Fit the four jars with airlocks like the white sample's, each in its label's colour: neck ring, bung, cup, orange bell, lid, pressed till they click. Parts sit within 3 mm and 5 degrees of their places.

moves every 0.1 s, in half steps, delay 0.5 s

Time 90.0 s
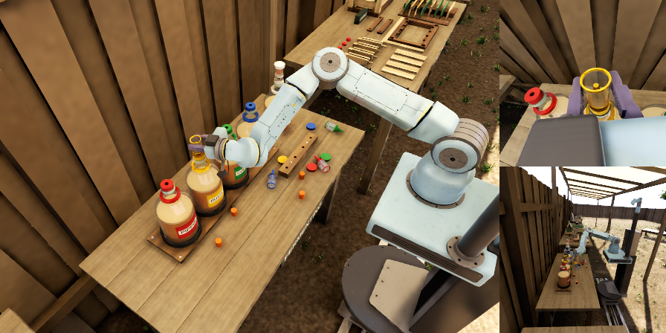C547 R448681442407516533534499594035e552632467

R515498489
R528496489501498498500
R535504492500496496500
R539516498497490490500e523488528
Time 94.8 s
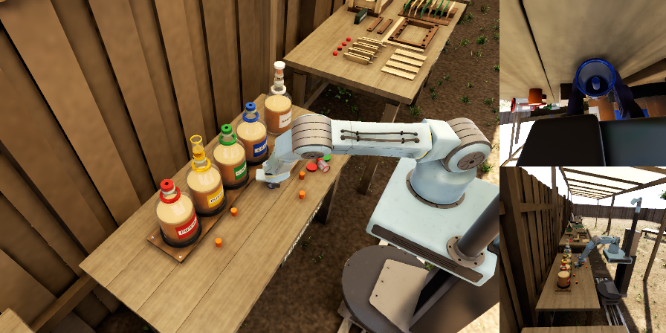C547 R519760471506587550401500513035e535645410

R502436501484522502500e517420556
R502424501474538505500
R497420503468546511500
R496424505467548513500
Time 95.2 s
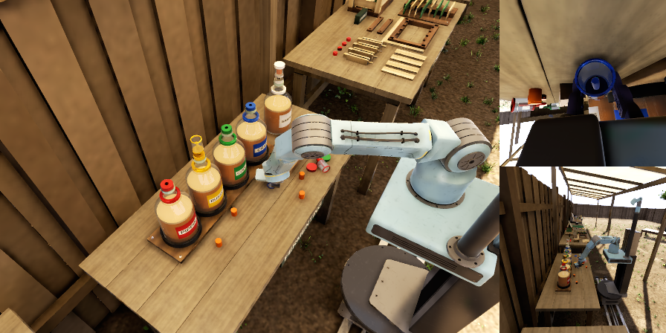C547 R519759471506587550401500513034e535645410

R493428506468550516500
R492432505469550518500
R488434508470550523500
R487436510473550526500
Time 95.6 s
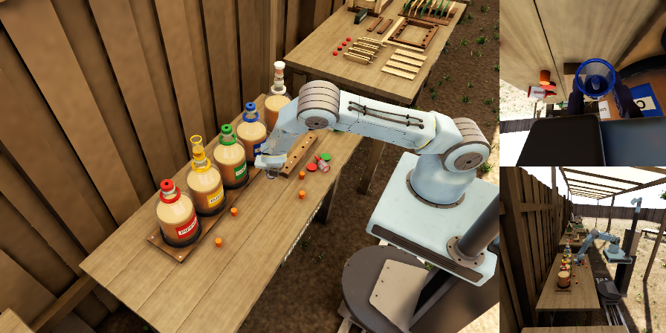C547 R519745471511593536405499532034e538629421

R485440511477550527500
R483442511478550528500
R483444515482548530500
R482442519483548532500
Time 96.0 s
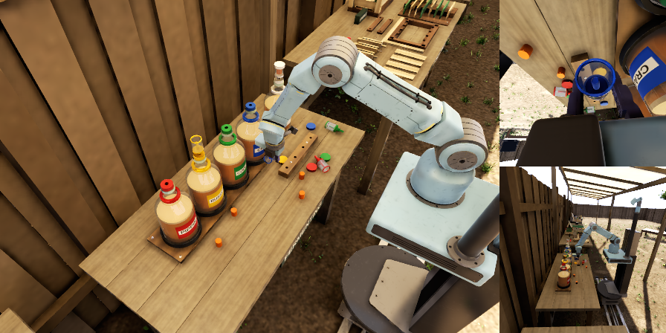C547 R517730472507599510423499564034e549612442

R479444520487548534500
R478444524491550535500
R478444524495550535500
R478444528498548533500
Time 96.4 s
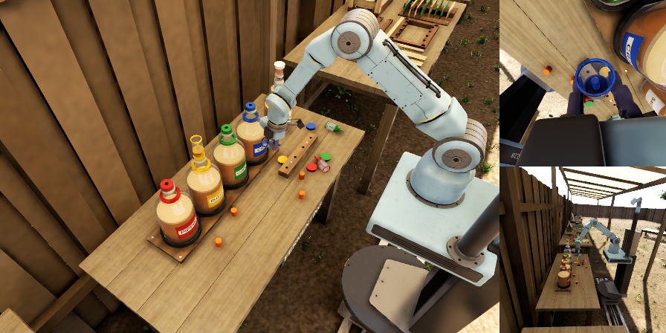C547 R514717475487599493452500587034e562601456

R475446531500546534500
R474446535504548534500
R470444540508550535500
R467446541510548534500e526508527
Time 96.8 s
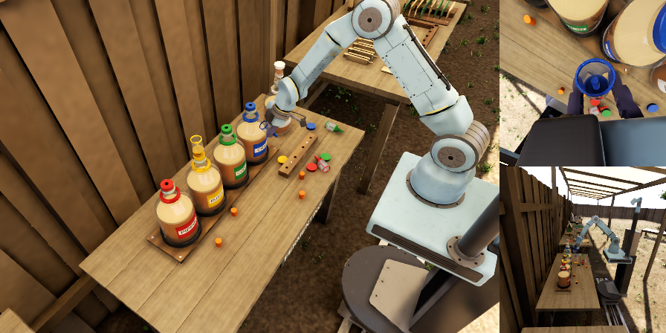C547 R510704480460591495487500599034e576594465

R462446550515548534500e506512517
R459450555516546530500
R454458557518544526500
R454470559519540524500
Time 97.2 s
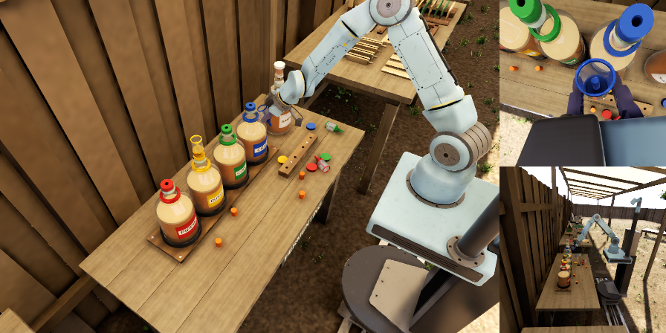C547 R504692487440579514523500597034e587590472

R464488544513526516500
R480504524506512507500
R492506510
hold
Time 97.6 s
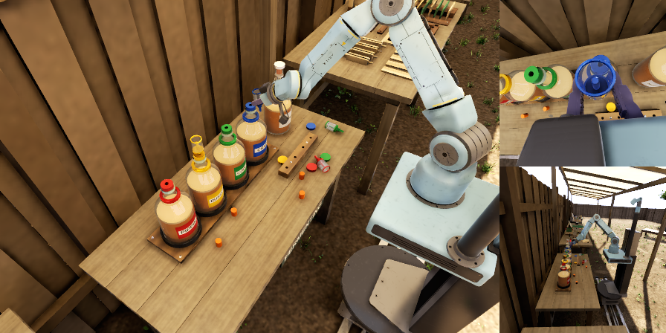C547 R496681498434560544556500583034e589592475

hold
hold
R497504501
R497510501e498512510
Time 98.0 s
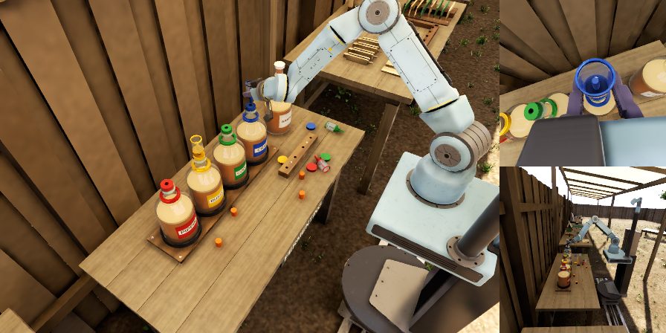C547 R490679505437550559569501573034e581596474

R497514501
R499518502
R500522500
R500528500
R500530500
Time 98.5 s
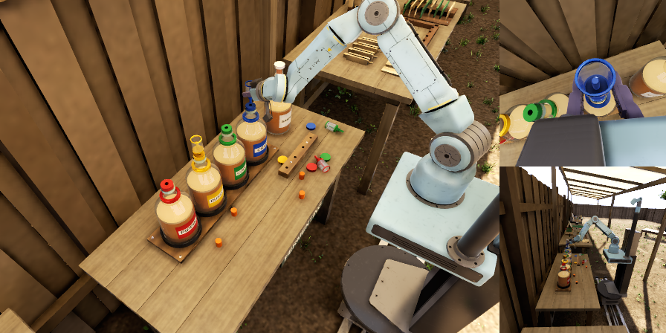C547 R489679506437550559569500573034e581597474

R500530500
R500528500
R500538500
R500540500
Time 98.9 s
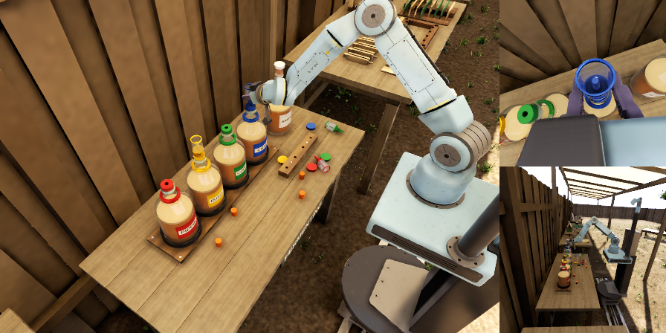C547 R489683506437550559569500573034e580600476

hold
hold
R498522499
R498506499e505500504
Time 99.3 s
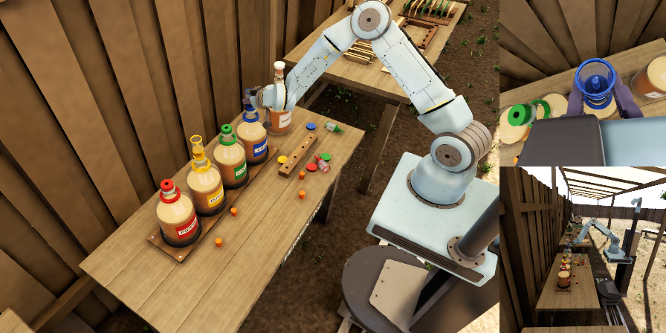C547 R489687506436548560569499573034e578603478

R498502499
R498502499498500499514
hold
R498500499
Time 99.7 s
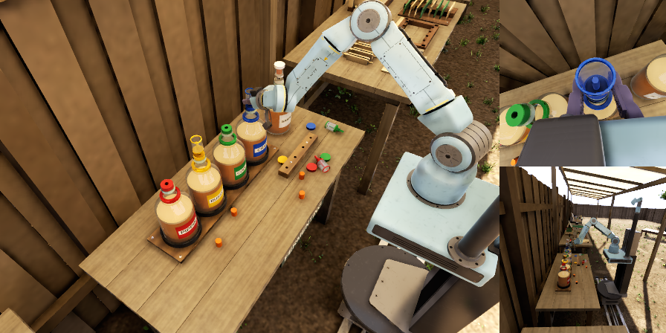C547 R489687506436548561569499573034e577604478

hold
hold
R499500497
R499496491
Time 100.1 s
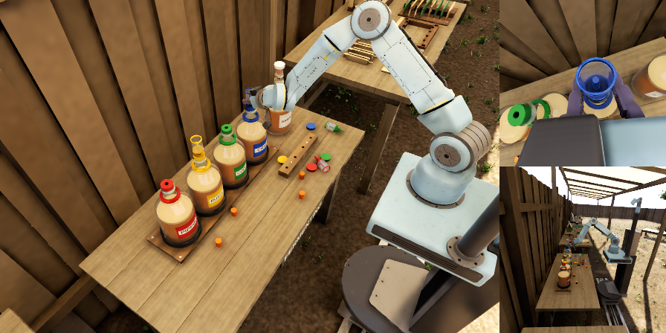C547 R489687506437549560569500573039e579603478

R509490482
R524484477499500497500
R542484480496500494500
R561492487491500490500
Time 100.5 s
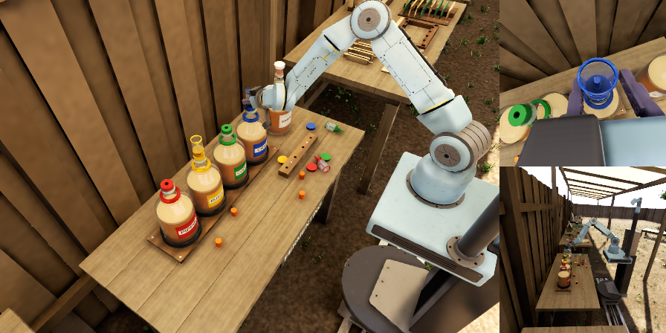C547 R489687506437550560569500573049e578603478

R582508504484498485500e554462504
R593524519478498479500e560470512
R595538530474498473500e551476511
R592546533473498470500
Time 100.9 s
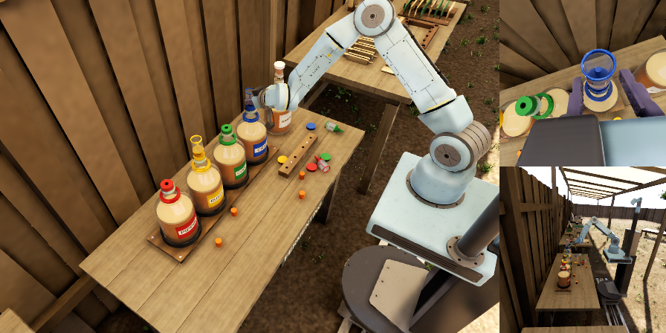C547 R492685502437551559569500573049e579600476

R581546534476498474500
R568542530478498474500
R556536526479498477500
R541526516485498483500
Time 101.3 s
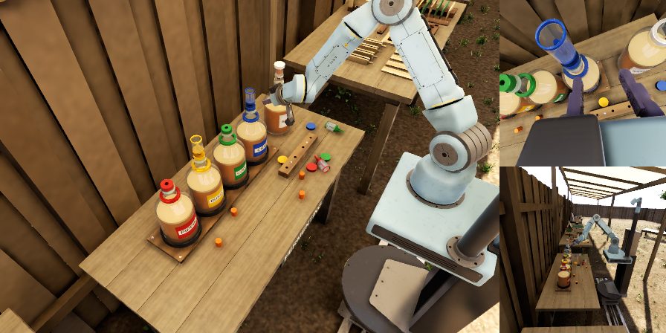C547 R510687504444565551568500573049e590592476

R527518513491498490500
R521516508493500491500
R521514508493500491500
R518512509493500491500e440510451
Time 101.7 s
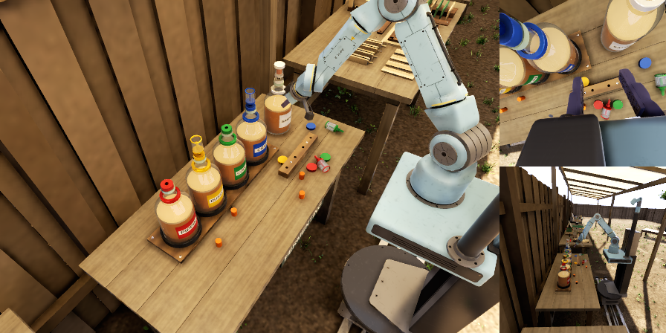C547 R527697511459583537567500575049e594589475

R521512512493500491500e450514463
R520514510493500491500e464516477
R526518510491500490500e470518488
R545532522484498481500e458538499
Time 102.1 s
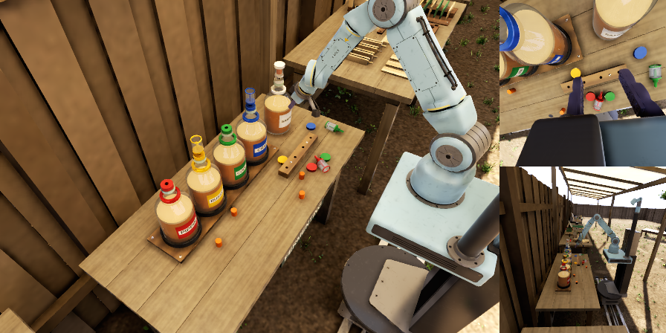C547 R533701513465589530566500575049e586588468

R566552534475496471500e449560515
R579562539471496465500e458574537
R585562541469498462500e467582552
R581562540469498462500
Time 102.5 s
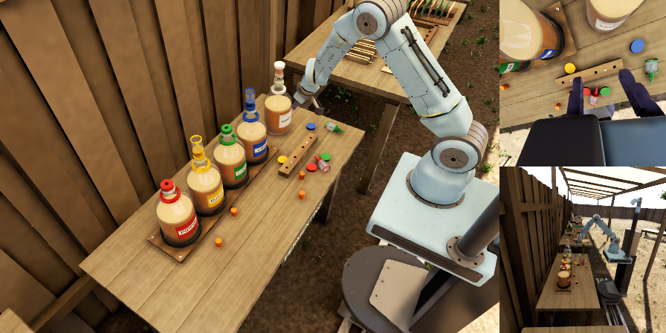C547 R537704515471592525566500576049e576591460

R577564538471498465500
R576566538472498466500
R576566538474496468500
R573568539475496471500
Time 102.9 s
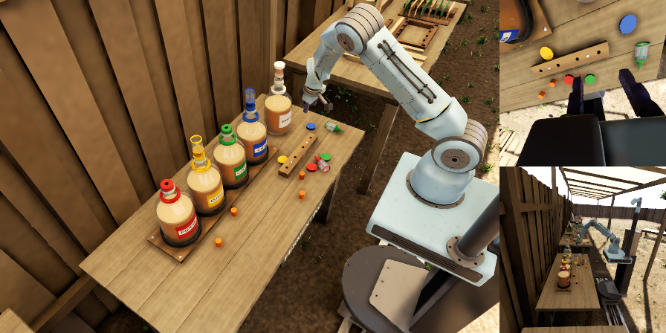C547 R551715523492599506564500577049e567602464

R571568538478498472500
R560562534483498476500
R548556527488498482500
R531542519493500491500
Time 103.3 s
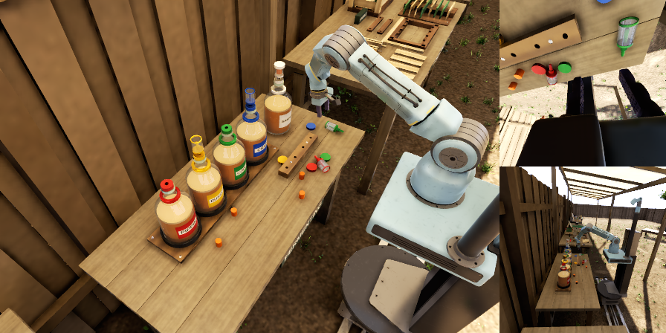C547 R568729531519597485562500578049e563622477

R516530508497500497500
R504514501
hold
hold
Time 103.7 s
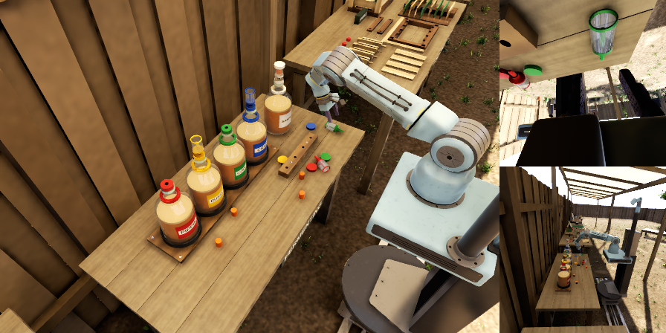C547 R582743539537588472561500579049e567644489

R500500500
R500502500
R500512500e498512499
R498526499e496526499
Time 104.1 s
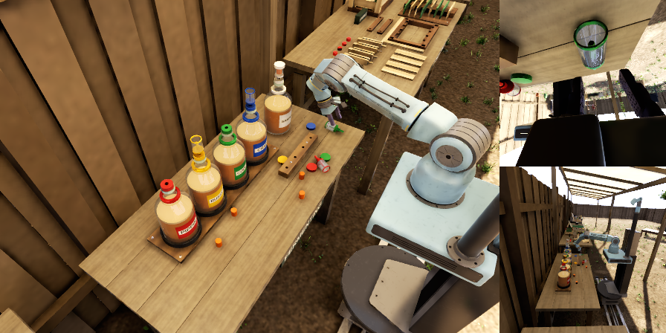C547 R586748541540587470561500579049e570653493

R498538499
R500542500
R502538501
R500532500500500500472
R501518503
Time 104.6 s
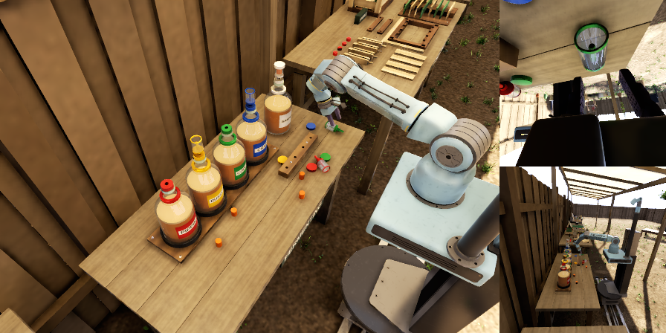C547 R586750541540587470561500579049e569654493

hold
R501500503
hold
hold
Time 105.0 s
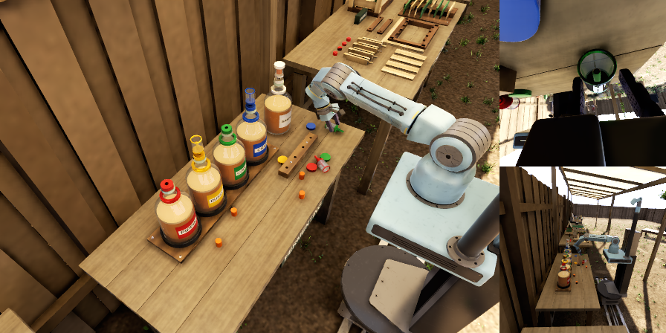C547 R585758541540587470561500579049e570661494

hold
R500490500
R496476499
R481462493504500506500
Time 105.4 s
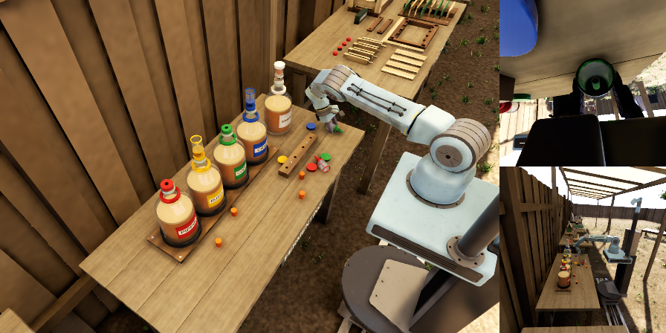C547 R586760541540587470561500579035e571663495

R462456487510498513500
R443450482515498521500
R433446479520500525500
R431444478523500528500
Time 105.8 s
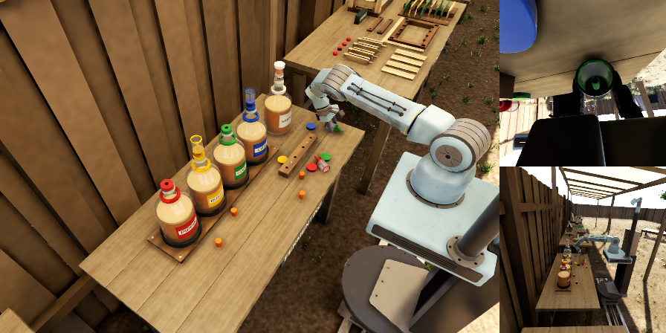C547 R586758541540587470561500579034e571663495

R435450479523500530500e489412462
R436452482523500530500e497418464
R436452482523500530500e506418468
R436450482523500530500e513422471
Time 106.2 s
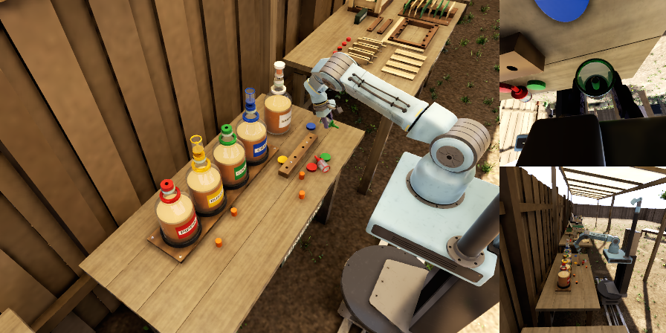C547 R576748538529593478560500580034e567649490

R433450480523498530500
R428446476521498529500
R430446477520500527500
R443458482514500518500
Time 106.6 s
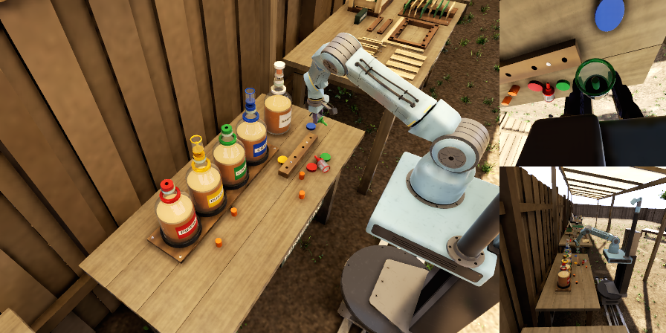C547 R562737534508600495560500580034e564629482

R460474487505500508500
R478488491501500503500
R493496497
hold
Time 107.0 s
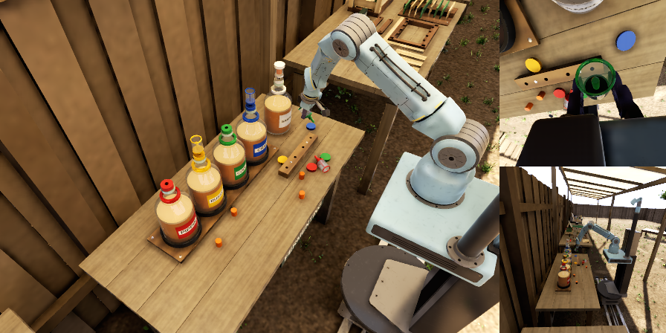C547 R547726529485598511559500580034e568613476

hold
hold
hold
B500503500
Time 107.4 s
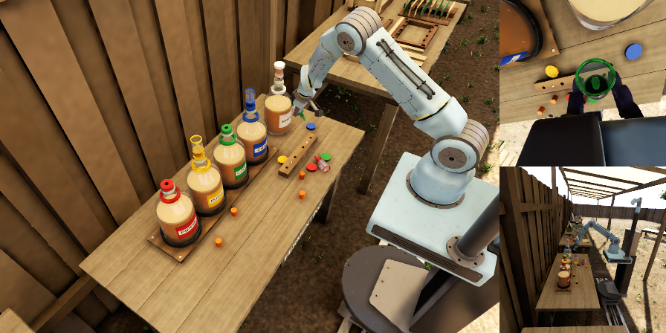C547 R539721526479597515559500580034e569607472

B500512500
B500526500
B500541500
B500551499
B500557499
B500558499
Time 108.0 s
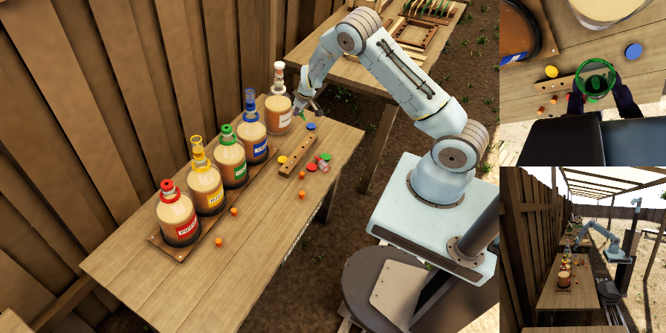C547 R539721526479597515560500580034e569607472

B500555500
B501546500
B501534499
B499521499
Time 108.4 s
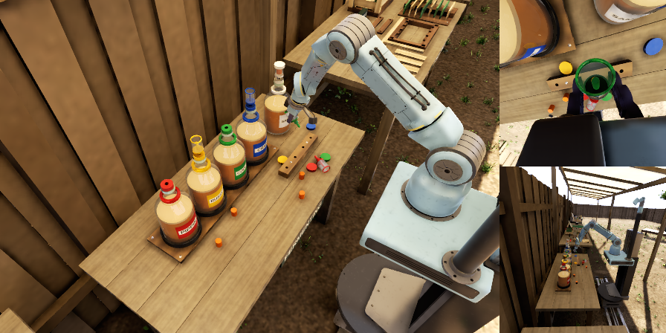C547 R531721513479597515560500580034e560607459

hold
hold
hold
hold
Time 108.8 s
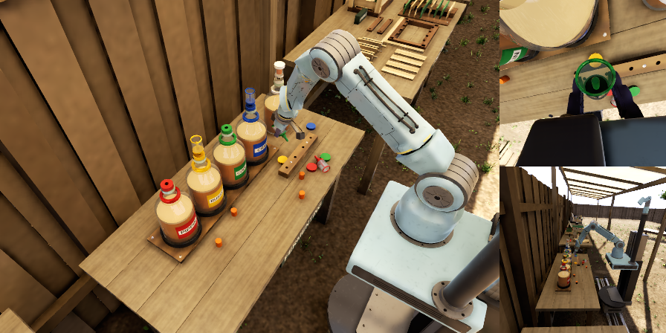C547 R518721494480597515560500580034e547607440

hold
hold
hold
R488486493501500503500
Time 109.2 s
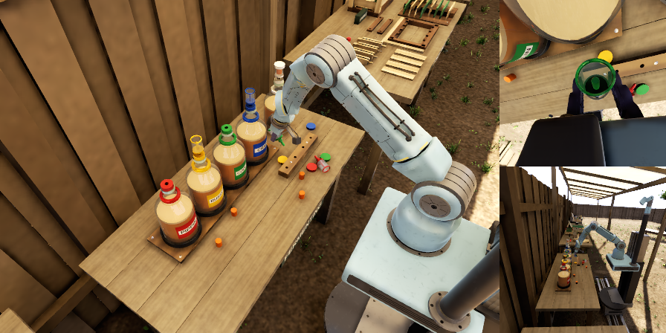C547 R515721490480597515560500580034e544607435

R475470488504500506500
R461448479510500513500
R452434473514500518500
R460438476514498520500
